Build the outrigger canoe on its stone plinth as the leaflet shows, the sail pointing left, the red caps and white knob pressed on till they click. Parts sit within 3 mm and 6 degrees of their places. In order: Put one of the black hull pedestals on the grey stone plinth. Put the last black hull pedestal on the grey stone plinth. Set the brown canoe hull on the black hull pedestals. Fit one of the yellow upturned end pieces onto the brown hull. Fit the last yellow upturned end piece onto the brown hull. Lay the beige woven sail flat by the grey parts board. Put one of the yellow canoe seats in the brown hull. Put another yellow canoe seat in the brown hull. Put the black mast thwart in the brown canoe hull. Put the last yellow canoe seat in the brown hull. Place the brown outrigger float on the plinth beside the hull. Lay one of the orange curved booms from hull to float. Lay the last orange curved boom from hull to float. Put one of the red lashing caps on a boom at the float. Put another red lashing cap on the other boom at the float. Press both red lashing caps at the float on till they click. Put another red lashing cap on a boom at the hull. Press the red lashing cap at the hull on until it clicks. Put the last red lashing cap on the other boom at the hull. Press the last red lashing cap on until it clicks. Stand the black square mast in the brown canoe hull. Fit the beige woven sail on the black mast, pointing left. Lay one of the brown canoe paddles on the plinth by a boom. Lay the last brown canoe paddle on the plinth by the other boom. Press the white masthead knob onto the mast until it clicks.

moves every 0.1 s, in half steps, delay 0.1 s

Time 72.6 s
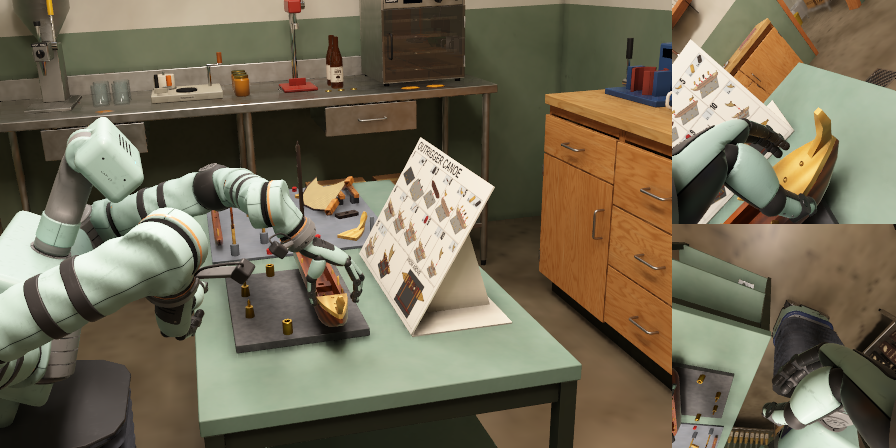C519 R451601467512520597459590486020t513523605i520555605m505556605e386597422 L493635542500600501402500479058t513496604i520425605m506425605e434600603

L495450509501510498500i500497500m500497500
L497438518502520499500t500503500
L497440537504526499500
L496448555505530497500
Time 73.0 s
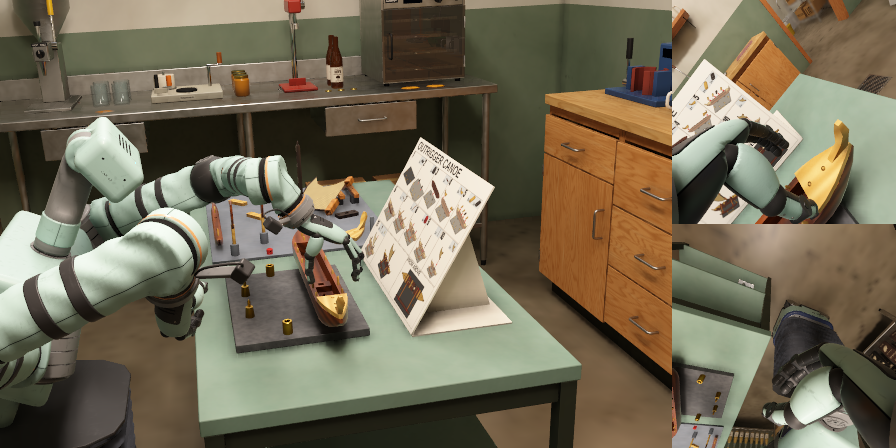C519 R451601467512520597459590486020t513523605i520555605m505556605e386597422 L493625545501600502401501490063t513498604i520422606m506423605e433597605

L497456568505530497500
L497460572504530499500
L497464572506532500500
L496466570506532500500
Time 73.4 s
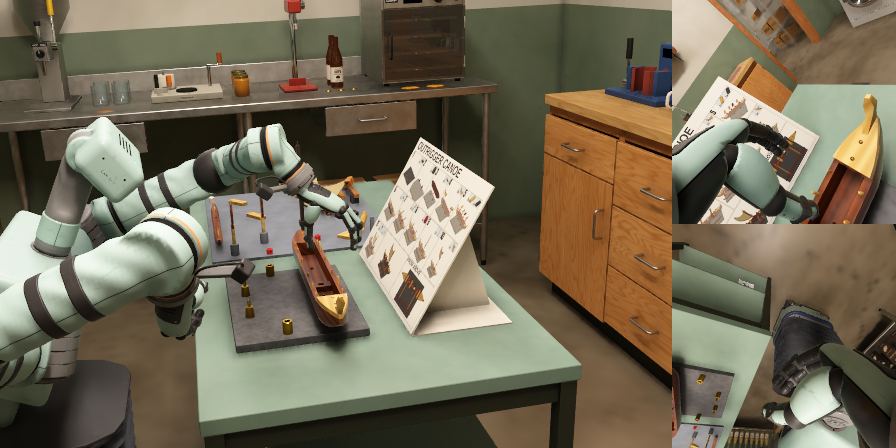C519 R451601467512520597459590486020t513523605i520555605m505556605e386597422 L492615562504600506401503517064t513499604i520422606m506422605e431597623

L496474563504526499500
L498482556504522499500
L498490543504516501500
L498494529502510501500
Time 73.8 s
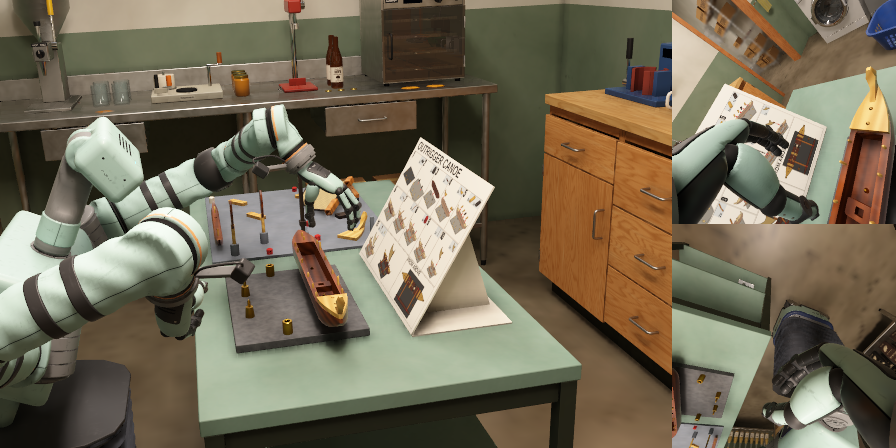C519 R451601467512520597459590486020t513523605i520555605m505556605e386597422 L492611573506599508406503533064t513499604i520422605m506422605e429599631

L496496513
L496496505500502500500
hold
hold
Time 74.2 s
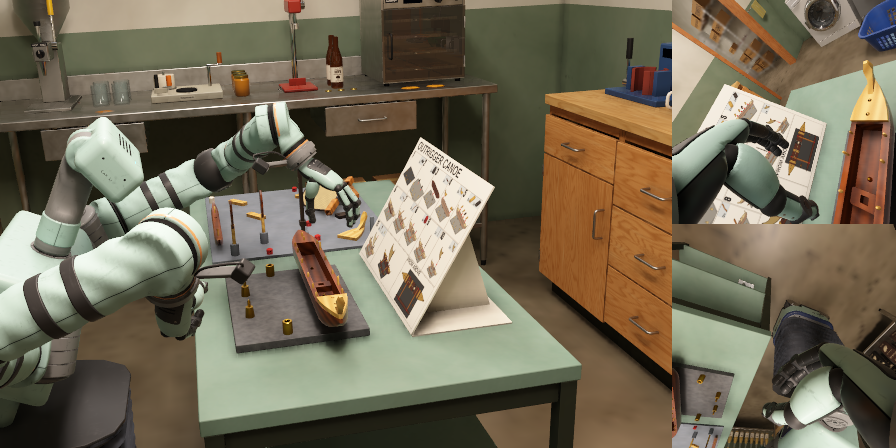C519 R451601467512520597459590486020t513523605i520555605m505556605e386597422 L492611575506599509407502536064t513499604i520422605m506422605e428600634

hold
B502505500
B504514500
B507524500
B510533500
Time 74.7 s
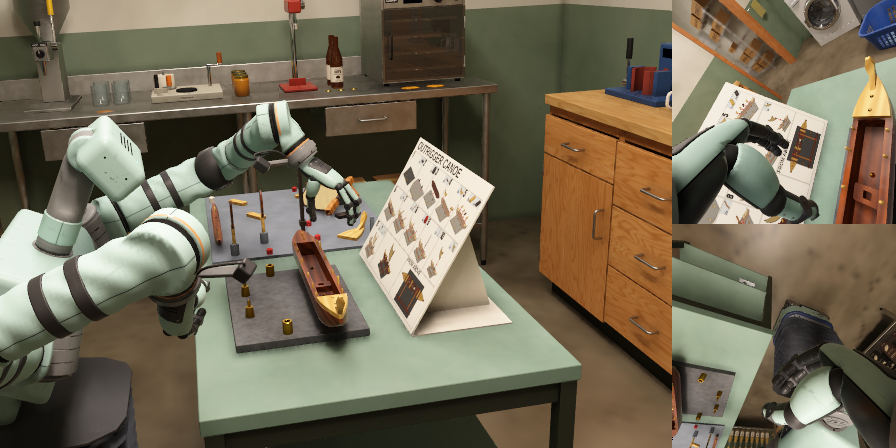C519 R452601470512520597459590487020t513523605i520555605m505556605e386597425 L493611579506599509407502536064t513499604i520422605m506422605e428600637

B513542500
B515549500
B517554500
B519559500
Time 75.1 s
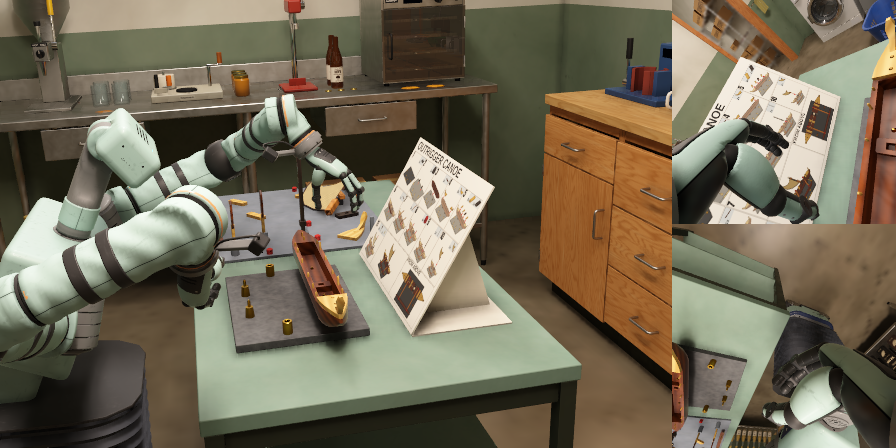C519 R454601491512520597459590486020t513523605i520555605m505556605e388597444 L495611600506599509407502536064t513499604i520422606m506422605e430600655

B519562500
B519564500
B520564500
B519561500
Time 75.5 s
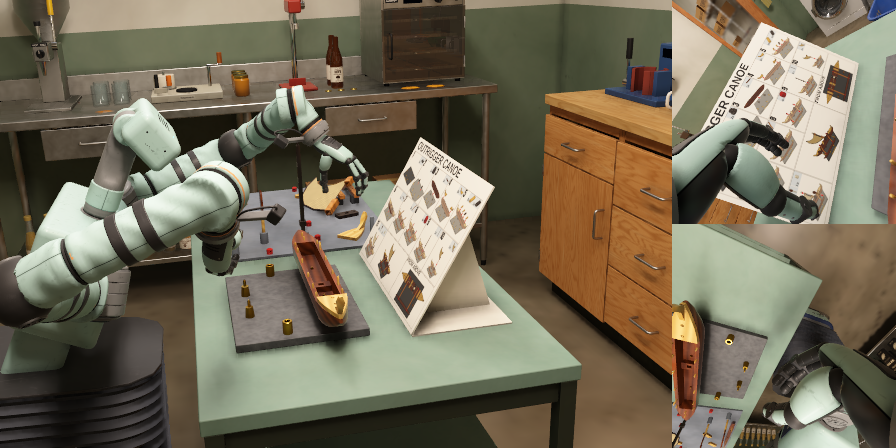C519 R456601520512520597459590486020t513523605i520555605m505556605e391597472 L497611628506599509407502536064t513499604i520422606m506422605e433600683

B518557501
B516552501
B514547500
B512539500
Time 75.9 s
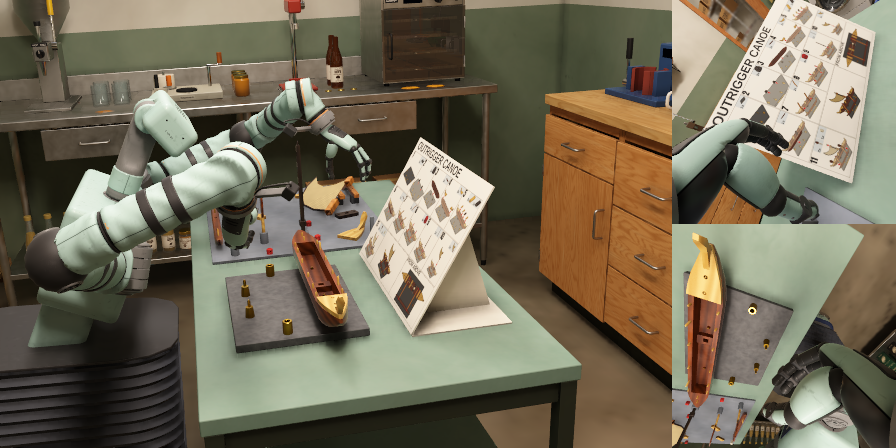C519 R459601546512520597459590486020t513523605i520555605m505556605e394597498 L500611654506599509407502536064t513499604i520422605m506422605e435600710

B509529500
B506520500
B503510500
hold
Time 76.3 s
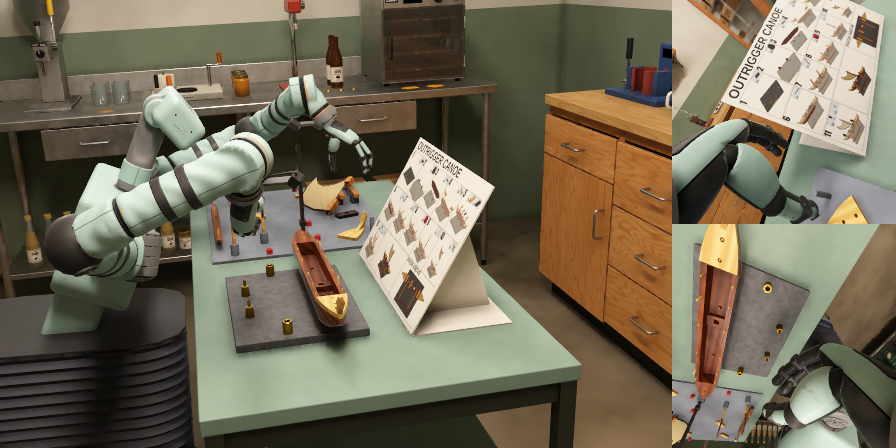C519 R460601558512520597459590486020t513523605i520555605m505556605e395597513 L501611667506599508407502536064t513499604i520422606m506422605e437600724

hold
hold
hold
hold
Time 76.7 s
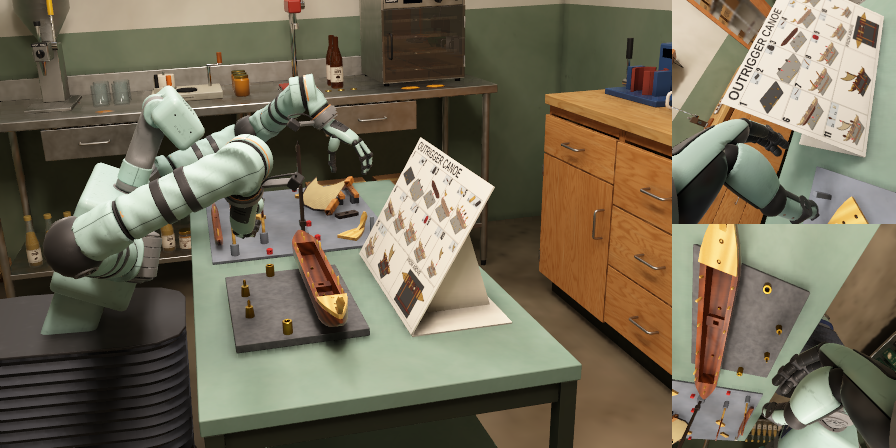C519 R460601557512520597459590486020t513523605i520555605m505556605e395597513 L501611666506599509407502536064t513499604i520422605m506422605e437600725

hold
hold
L498492501
L497474503500502500500
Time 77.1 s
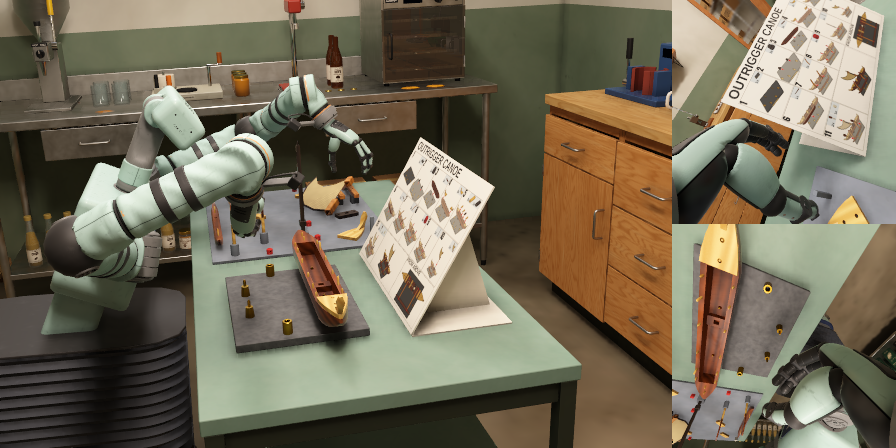C519 R460601558512520597459590486020t513523605i520555605m505556605e395597513 L501611666506599509407502536064t513499604i520422605m506422605e437600725

L496452505500504500500
L496428513500506500500
L495418524502506499500
L494464540502508499500
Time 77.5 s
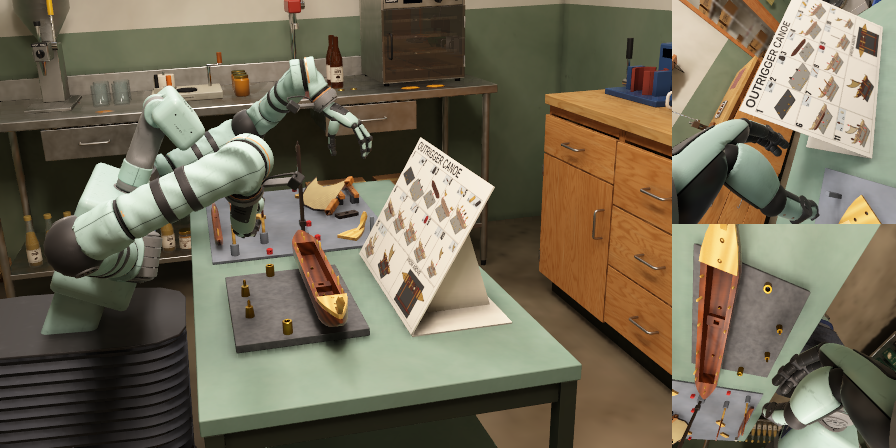C519 R460601557512520597459590486020t513523605i520555605m505556605e395597513 L501597669506599509408502540064t513499604i520422605m506422605e435593721

L495526551502508499500
L498570541502508501500
L498592522502508501500
L497600510502508501500
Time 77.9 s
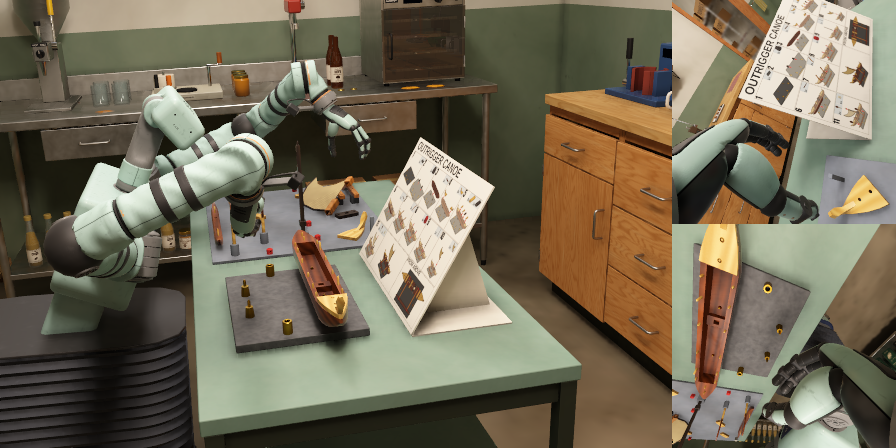C519 R460601558512520597459590486020t513523605i520555605m505556605e395597513 L501607677507599510411501545064t513499604i520422605m506422605e434599729

L496598505502508501500
L497598503500506500500
L497598503500506500500
L497588503502508501500
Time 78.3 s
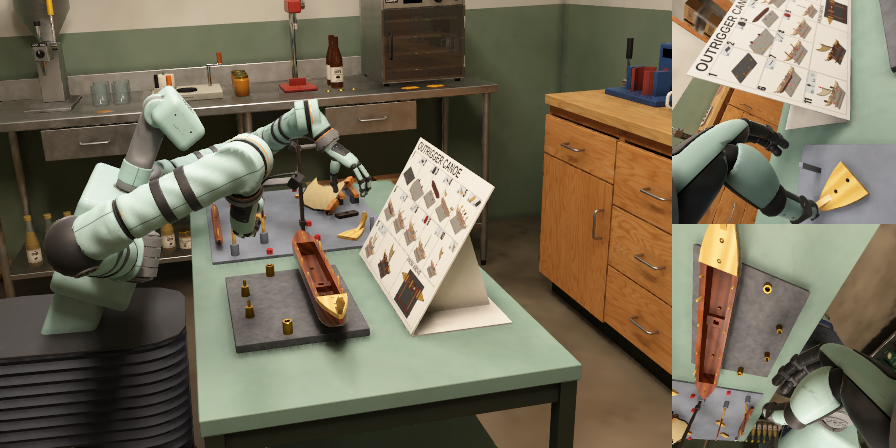C519 R460601558512520597459590486020t513523605i520555605m505556605e395597513 L501633678508599511414501550064t513499604i520422605m506422605e434616738

L498572501502506501500
L498552501
L498534501
L498516501
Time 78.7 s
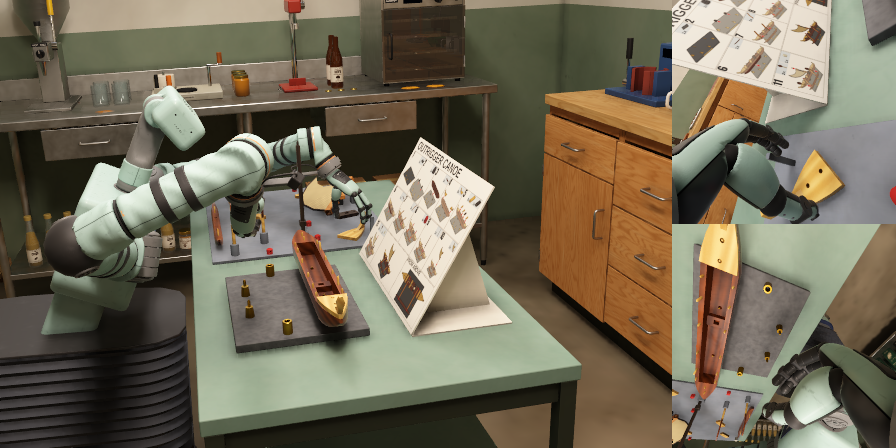C519 R460601558512520597459590486020t513523605i520555605m505556605e395597513 L501645678508599512415500553064t513499604i520422605m506422605e433623740

hold
hold
hold
L496510501
L495522503499500502500
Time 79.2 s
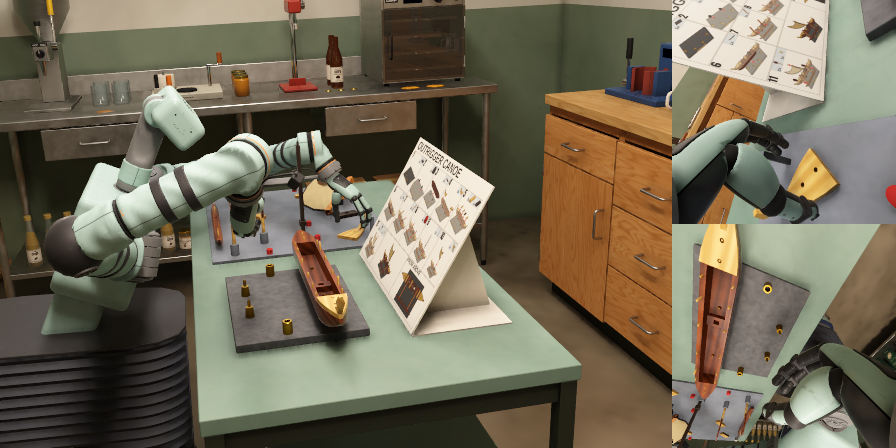C519 R460601558512520597459590486020t513523605i520555605m505556605e395597513 L501647678508599512415500553064t513499604i520422605m506422605e433624740

L497524503
L498520501
L498516501
L498510501
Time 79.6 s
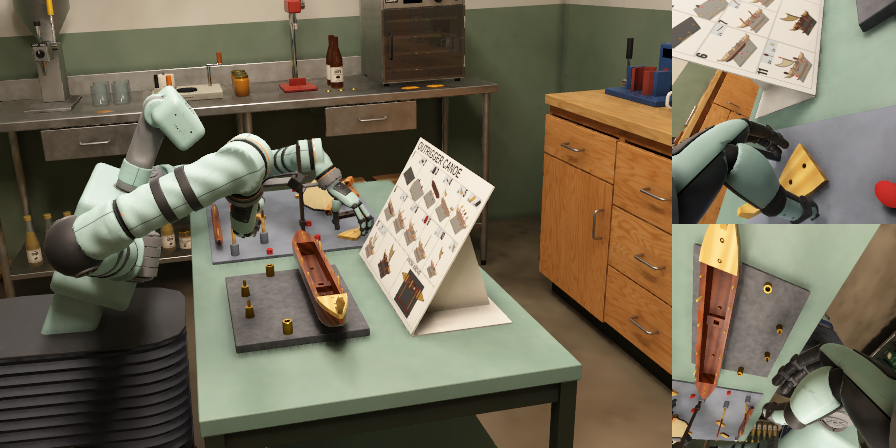C519 R460601558512520597459590486020t513523605i520555605m505556605e395597513 L500653678507599512415499553064t513499604i520422605m506422605e433628741

L498504501
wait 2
Lt500497500i500502500m500503500
Lt500494500i500504500m500505500
Li500504500
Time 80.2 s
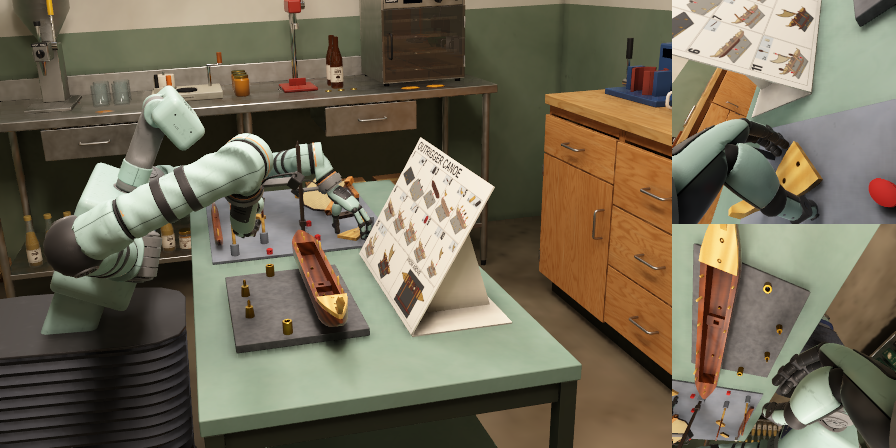C519 R460601558512520597459590486020t513523605i520555605m505556605e395597513 L500654678507599512415500553063t513498604i520422605m506423605e432628741

Lt500495500i500505500m500505500
Lt500495500i500505500m500505500
Lt500495500i500505500m500505500
Lt500496500i500505500m500505500
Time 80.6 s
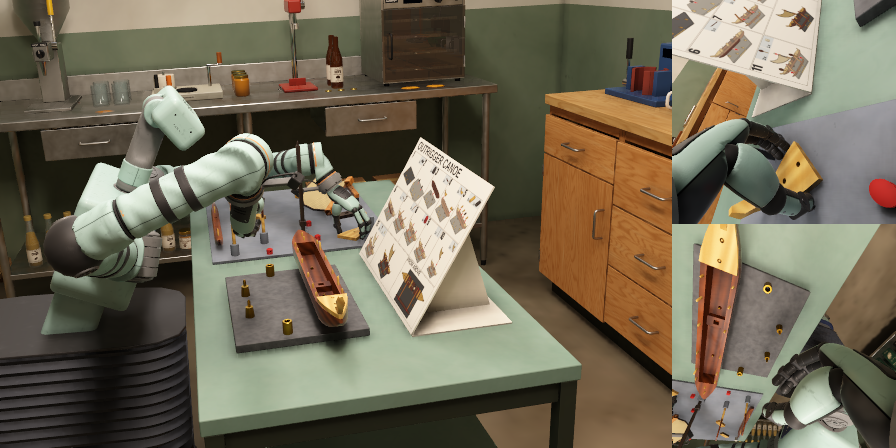C519 R460601558512520597459590486020t513523605i520555605m505556605e395597513 L500654678507599512415500553050t513491604i520427605m506430606e432628741

Lt500496500i500505500m500505500
Lt500501500i500505500m500501500
Lt500499500i500501500m500501499
Lt500494500i500502500m500503499
Lt500489499i500503500m500505499
L498496501t501488499i500504500
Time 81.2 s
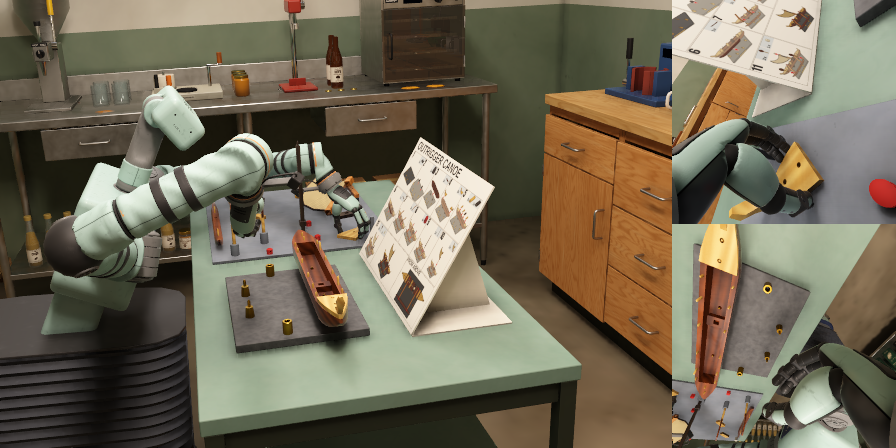C519 R460601558512520597459590486020t513523605i520555605m505556605e395597513 L500654678507599512415500553045t513489605i520430605m506434605e432628741

L498492501t501488499i499506500m500506499
L498486501
L498478501m499507499
L498474501t500489498i500507499m499507499
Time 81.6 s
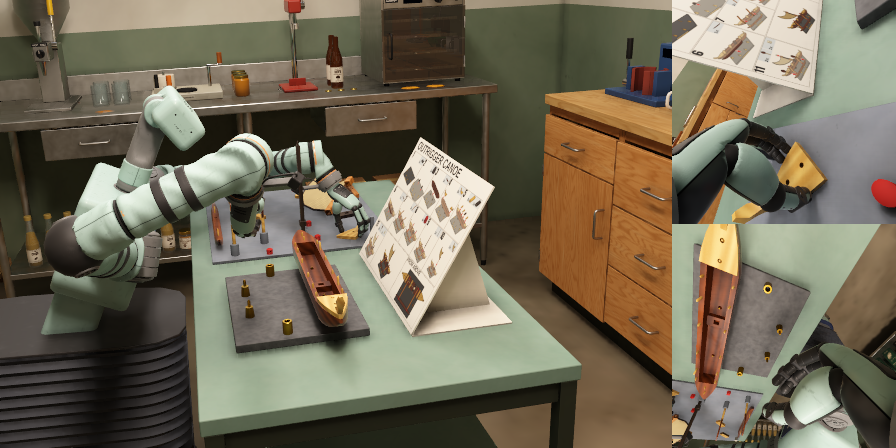C519 R460601558512520597459590486020t513523605i520555605m505556605e395597513 L500652678507599512415500553031t514480604i519435605m505438604e433627741

L498476501t500492498i500506499m500506499
L498478501t500494499i500506500m500505500
L498484501t499502501i501503500m500502501
Lt499502502i501503501m500502502
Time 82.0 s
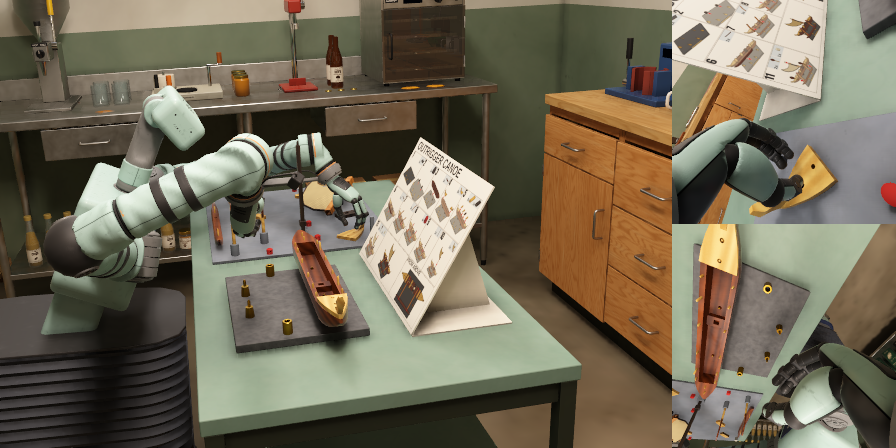C519 R460601558512520597459590486020t513523605i520555605m505556605e395597513 L500648678507599512415500553018t514473603i519441605m505444604e433625740

Lt499501502i500504501m500503501
Lt500498501i500504500m500505500
Lt500496500i500506500m500506500
Lt500495500i500506500m500505500
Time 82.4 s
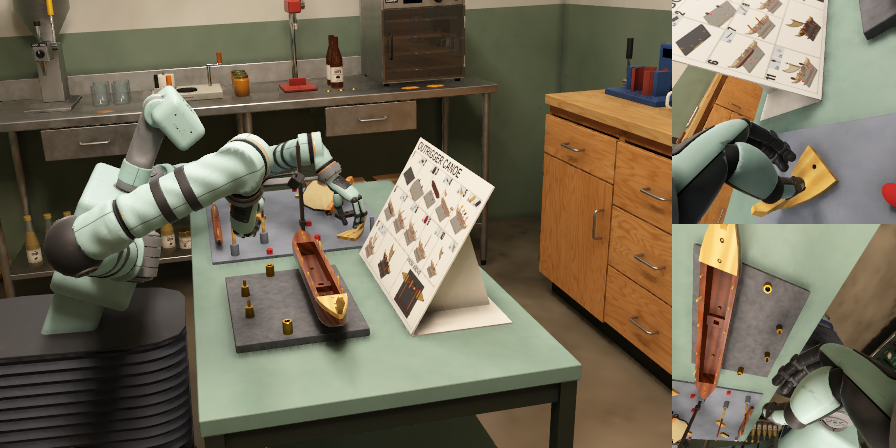C519 R460601558512520597459590486020t513523605i520555605m505556605e395597513 L500648678507599512415500553016t513475605i520445606m505448605e433625740

Lt500495500i500506500m500505500
L498496501t500495500i500507500m500506500
Lt500495500i500507500m500505500
Lt500503500i500497500m500495500
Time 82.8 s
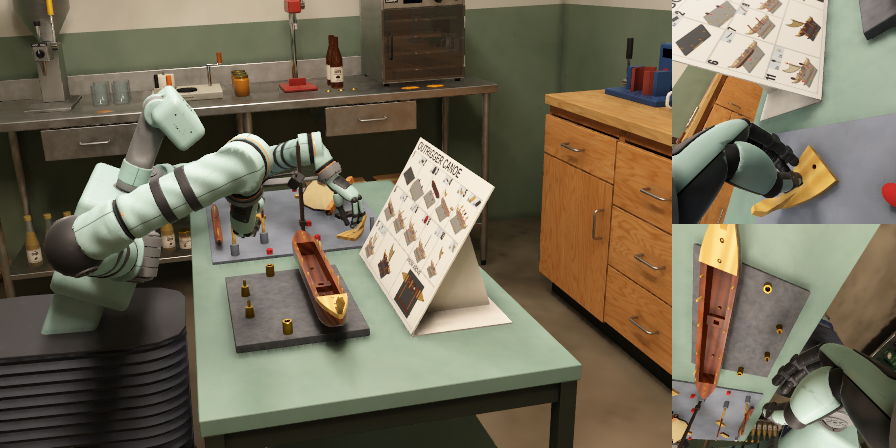C519 R460601558512520597459590486020t513523605i520555605m505556605e395597513 L500648678507599512415499553003t513469605i520453606m505454606e433625740

Lt500510500i500489499m500487500
Lt500516500i500484500m500483500
Lt500518500i500482500m500482500
Lt500519500i500482500m500482500
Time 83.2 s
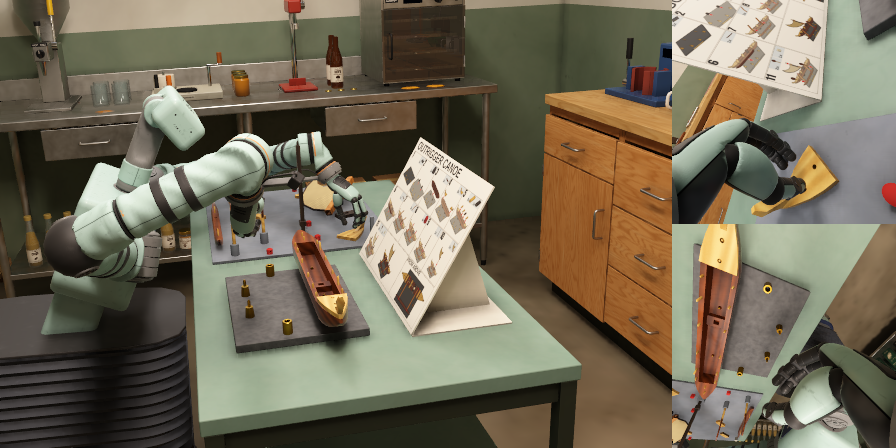C519 R460601558512520597459590486020t513523605i520555605m505556605e395597513 L500648678507599512415499553031t513482605i520439606m505438606e433625740

Lt500517499i500484499m500484499
hold
Lm500495500
Lt500502500
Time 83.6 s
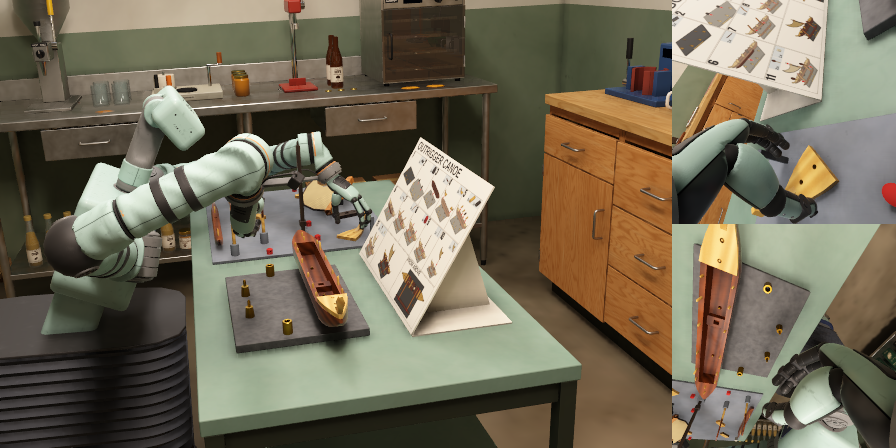C519 R460601558512520597459590486020t513523605i520555605m505556605e395597513 L500648678507599512415499553063t513499604i520423605m505422605e433625740

hold
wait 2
L498488501495500503500
L499480502488500507500
L499480502485500508500
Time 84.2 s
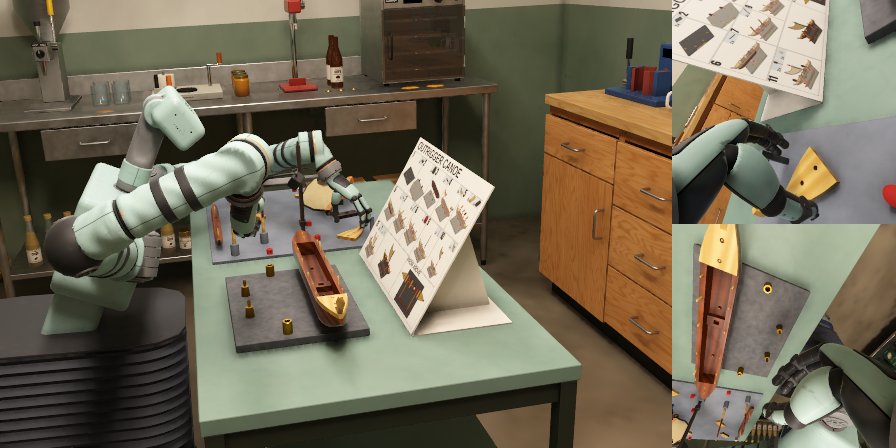C519 R460601558512520597459590486020t513523605i520555605m505556605e395597513 L500646678504600507415500553063t513499604i520423605m505422606e433624740

L498486501485500508500
L498500501490500505500
L498514501
L498512501
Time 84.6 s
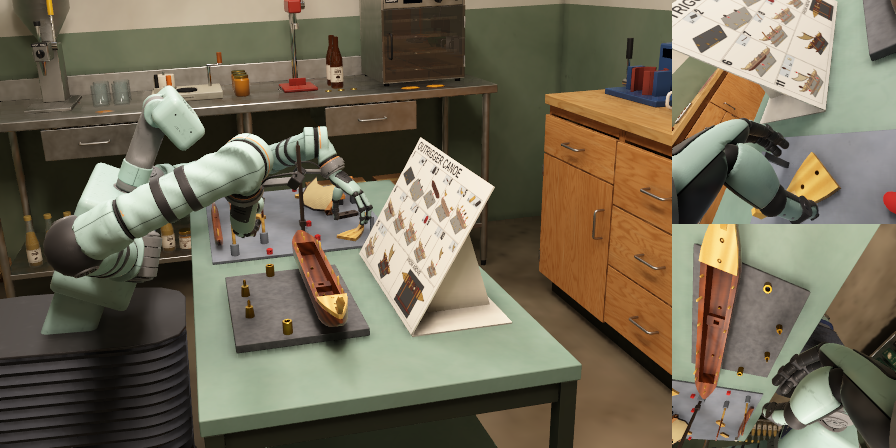C519 R460601558512520597459590486020t513523605i520555605m505556605e395597513 L500646677500600500415500553063t513499604i520423605m505422606e432625741

hold
hold
hold
L496510501
L496522501498500501500
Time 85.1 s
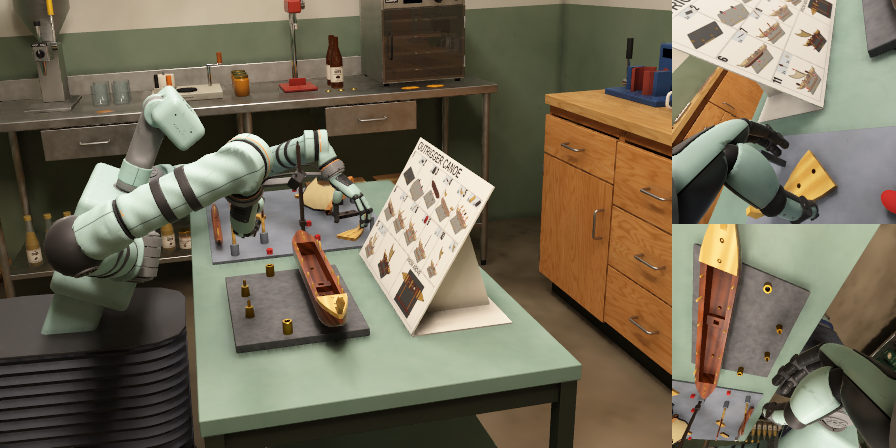C519 R460601558512520597459590486020t513523605i520555605m505556605e395597513 L500647677500600500415500553063t513499604i520423605m505422606e432626741

L498524501
L498520501
L498516501
L498510501
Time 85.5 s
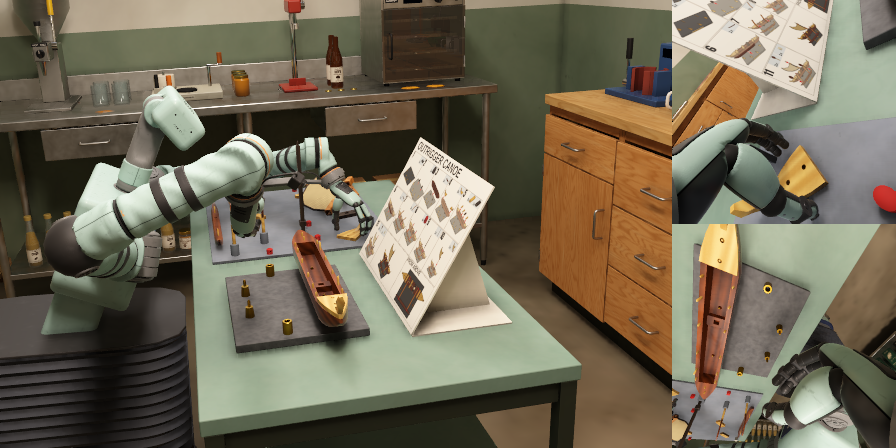C519 R460601558512520597459590486020t513523605i520555605m505556605e395597513 L500652677499600499415500553063t513499604i520423605m505422606e432629742

hold
hold
L498498501t500496500i500504500m500502500
Lt500494500i500506500m500505500
Li500506500
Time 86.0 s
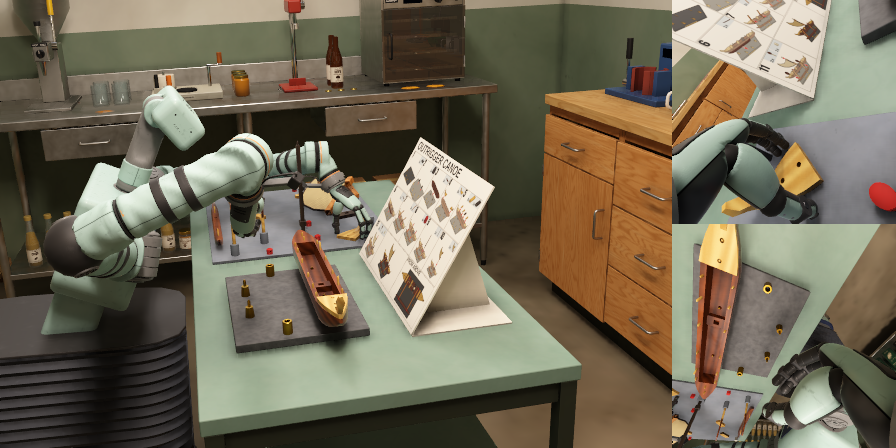C519 R460601558512520597459590486020t513523605i520555605m505556605e395597513 L500654677499600499415500553060t513497604i520425605m505423605e432630742

Lt500495500i500506500m500505500
Lt500495500i500506500m500505500
Lt500495500i500506500m500505500
Lt499500500i500500501m500505500
